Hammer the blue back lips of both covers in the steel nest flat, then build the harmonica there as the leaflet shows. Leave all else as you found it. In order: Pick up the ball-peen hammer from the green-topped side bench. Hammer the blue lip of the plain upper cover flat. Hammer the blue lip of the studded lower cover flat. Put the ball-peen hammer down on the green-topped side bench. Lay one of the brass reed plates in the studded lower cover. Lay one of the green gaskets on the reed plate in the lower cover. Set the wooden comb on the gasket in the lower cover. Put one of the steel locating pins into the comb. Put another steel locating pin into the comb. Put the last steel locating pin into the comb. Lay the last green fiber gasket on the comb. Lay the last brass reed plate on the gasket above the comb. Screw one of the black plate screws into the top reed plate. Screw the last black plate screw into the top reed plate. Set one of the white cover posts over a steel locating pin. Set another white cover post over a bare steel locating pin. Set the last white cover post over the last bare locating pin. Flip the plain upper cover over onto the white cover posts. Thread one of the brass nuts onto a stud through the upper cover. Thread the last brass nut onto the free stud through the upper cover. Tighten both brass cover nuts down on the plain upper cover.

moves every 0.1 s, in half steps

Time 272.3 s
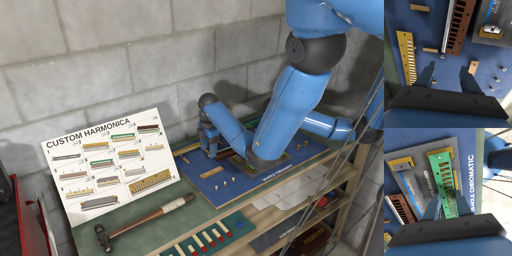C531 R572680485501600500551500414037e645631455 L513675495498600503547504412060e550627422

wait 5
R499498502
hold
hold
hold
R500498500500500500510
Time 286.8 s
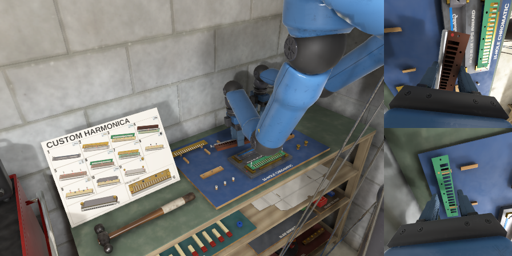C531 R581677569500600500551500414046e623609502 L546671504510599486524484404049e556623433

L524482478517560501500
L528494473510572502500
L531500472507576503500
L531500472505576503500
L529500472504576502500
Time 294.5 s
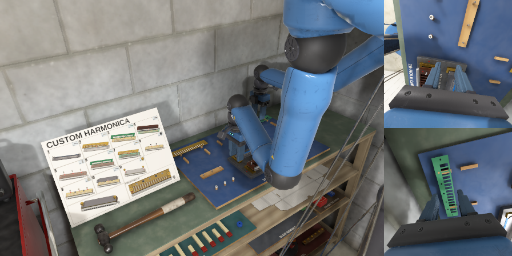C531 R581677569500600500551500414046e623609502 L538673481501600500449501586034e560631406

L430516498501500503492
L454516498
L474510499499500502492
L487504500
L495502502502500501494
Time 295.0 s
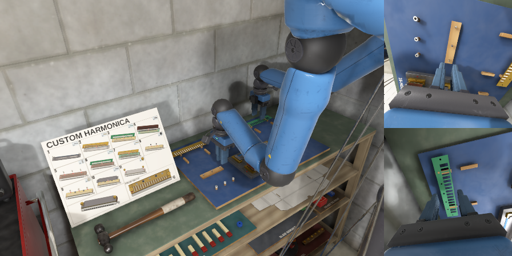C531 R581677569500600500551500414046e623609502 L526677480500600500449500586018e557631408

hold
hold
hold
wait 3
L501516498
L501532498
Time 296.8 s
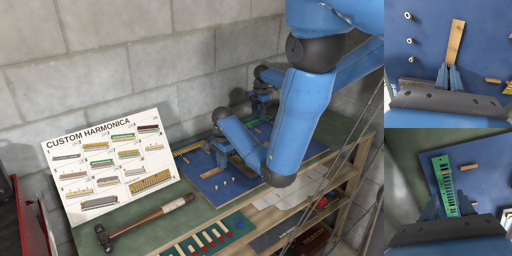C531 R581677569500600500551500414046e623609502 L526684480500600500448500585008e558631407

hold
hold
hold
L500490500
L501476498
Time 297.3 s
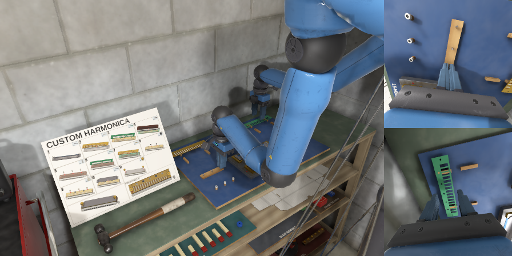C531 R581677569500600500551500414046e623609502 L526682480500600500449500586003e558631407

L504458500
L512448503
L543458512
L577476519
L594488522
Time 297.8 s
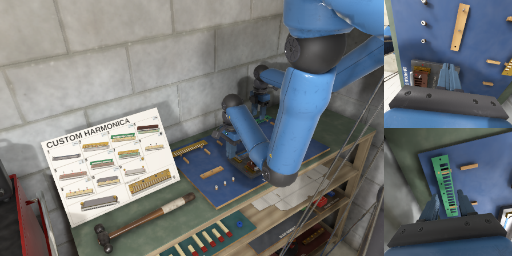C531 R581677569500600500551500414046e623609502 L535673482500600501449499586003e559631408

L595492523
L595494523498500499500
L595494523
L597494524
L597496524
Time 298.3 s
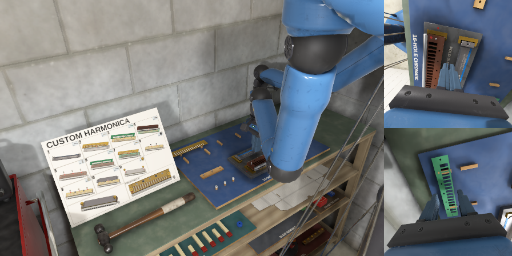C531 R581677569500600500551500414046e623609502 L564671490499600499449500586003e563630411

L595496523
L592498521
L572502516
L549502512
L528502507
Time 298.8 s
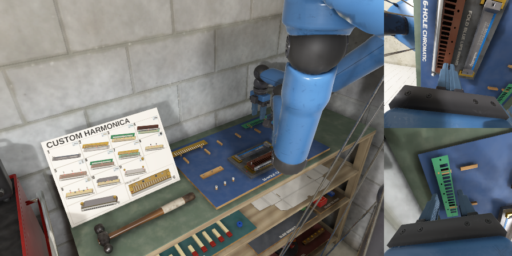C531 R581677569500600500551500414046e623609502 L584671494499600500449500586003e568629418

L514502504
hold
hold
hold
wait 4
L501502498
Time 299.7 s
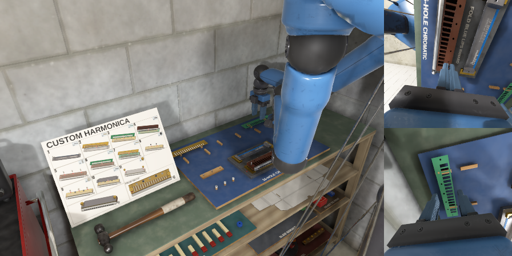C531 R581677569500600500551500414046e623609502 L585671495500600500449500586003e568629418

L501504498
L500506500
L500506500
L500506500
L500506500
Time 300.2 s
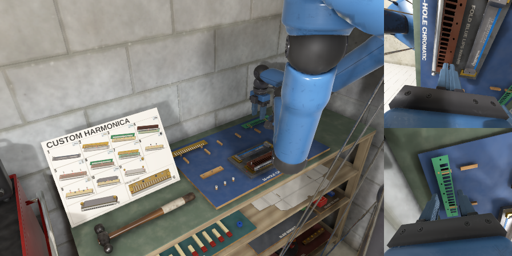C531 R581677569500600500551500414046e623609502 L585673495500600500449500586003e568629418

L500506500
L501506498
L501506498
L500506500
L500506500
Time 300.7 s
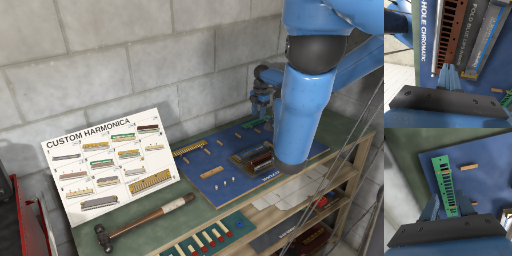C531 R581677569500600500551500414046e623609502 L585675495500600500449500586003e568629418

L500506500
L500506500
L500506500
L501504498
hold
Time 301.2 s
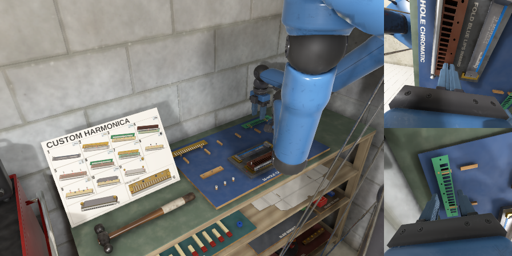C531 R581677569500600500551500414046e623609502 L585676495500600500449500586003e568629417

L500500500
hold
hold
L500500500502498501509
hold
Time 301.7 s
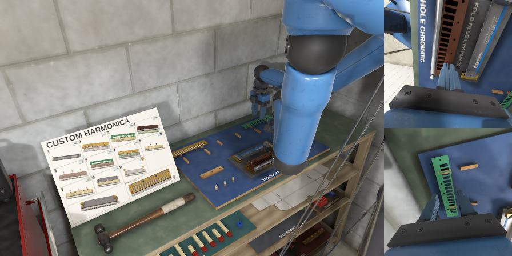C531 R581677569500600500551500414046e623609502 L585676495500600500448499586003e568629417

L500500500500500500500
hold
hold
hold
L501488498
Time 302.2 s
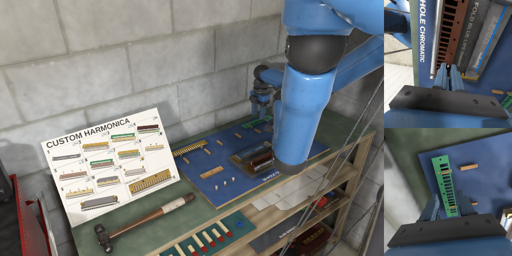C531 R581677569500600500551500414046e623609502 L585676495500600500448500586012e568629417

L499472497
L478470494
L443484484
L417496474
L405500471
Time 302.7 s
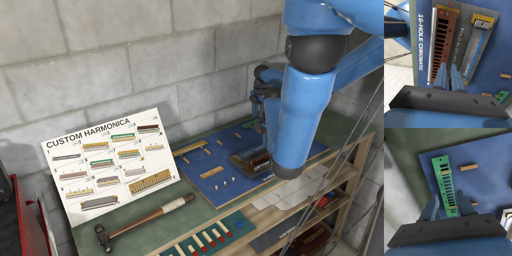C531 R581677569500600500551500414046e623609502 L571671491500600500448500586012e565630414

L405502473
L405502473
L405502473
L407502472
L406502474
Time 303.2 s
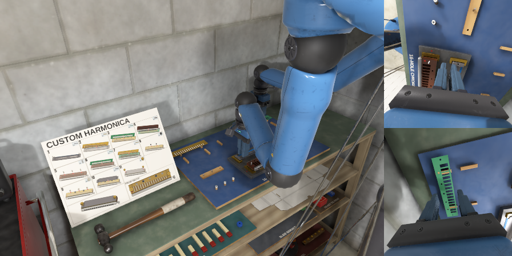C531 R581677569500600500551500414046e623609502 L545672483500600500448500586012e561631407

L405504473
L405508473
L406516474
L420518478
L441514483
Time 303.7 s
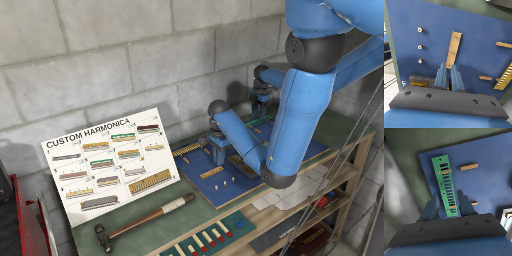C531 R581677569500600500551500414046e623609502 L521675476500600500448500586012e558631406

L465510490
L482506496
L492502498
hold
hold
L500500500
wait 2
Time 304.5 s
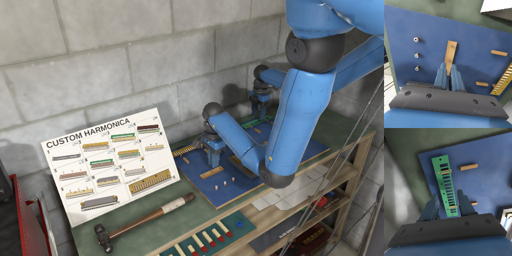C531 R581677569500600500551500414046e623609502 L517677475500600500448500586012e557631406

hold
hold
L500516500
L500532500
L500532500
L500524500
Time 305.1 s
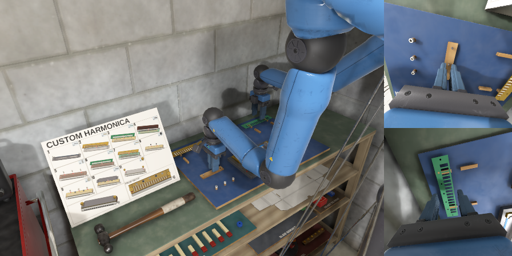C531 R581677569500600500551500414046e623609502 L517683475500600500448500586012e557631406

L500514500
hold
hold
L500500500500500500497
hold
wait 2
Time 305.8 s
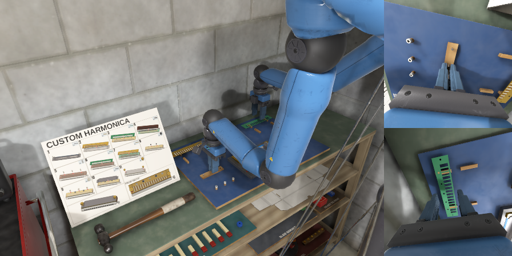C531 R581677569500600500551500414046e623609502 L517684475500600500448500586008e557631406

L501498498500500500497
hold
hold
L500500500
L500500500500500500497
hold
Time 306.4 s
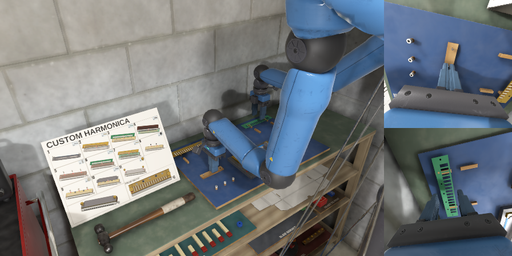C531 R581677569500600500551500414046e623609502 L517684475500600500448500586003e557631406

hold
L500488500500500500506
L503472499
L508454502
L522446504
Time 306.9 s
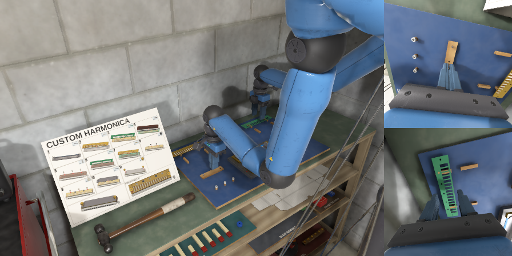C531 R581677569500600500551500414046e623609502 L517680475500600500448500586003e557631406

L557460511
L590480520
L604490523
L607492522
L606494523
